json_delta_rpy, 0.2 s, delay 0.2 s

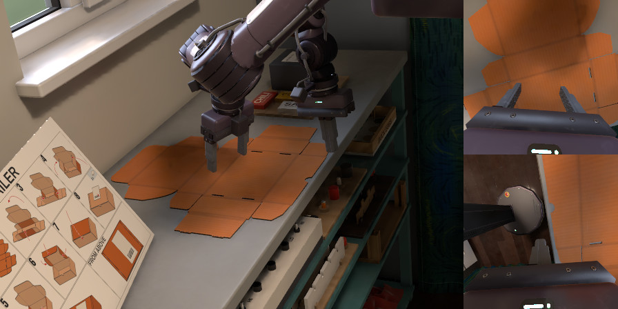R 297 -57 51, -9 5 -99, 99 -4 -9, 0. L 488 54 57, 20 -5 -98, -28 -96 0, 80. Base. Camera -320 1284 774, 49 -76 -44, -87 -48 -14

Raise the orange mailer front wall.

{"right": {"position": {"x": 6.9, "y": 5.0, "z": -17.8}, "rotation": {"roll": -1.6, "pitch": 0.8, "yaw": 0.0}}, "left": {"position": {"x": 1.2, "y": 0.5, "z": -21.0}}}
